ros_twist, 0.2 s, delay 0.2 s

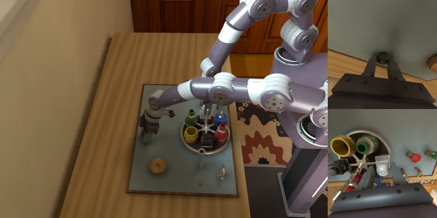R 394 -61 911, 0 0 -100, 9 -100 0, 47. L 656 37 827, 30 8 -95, -25 97 0, 33. Base. Camera 506 795 1873, 5 -66 -75, -100 -5 -3

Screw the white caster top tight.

right_twist: {linear: {x: 0.004, y: 0.002, z: 0.001}, angular: {x: 0.00, y: 0.00, z: 0.00}}
right_gripper: {position: 0.033}
left_twist: {linear: {x: 0.000, y: 0.000, z: 0.000}, angular: {x: 0.00, y: 0.00, z: 0.00}}
left_gripper: {position: 0.019}
cmd_vel: {linear: {x: 0.000, y: 0.000}, angular: {z: 0.00}}
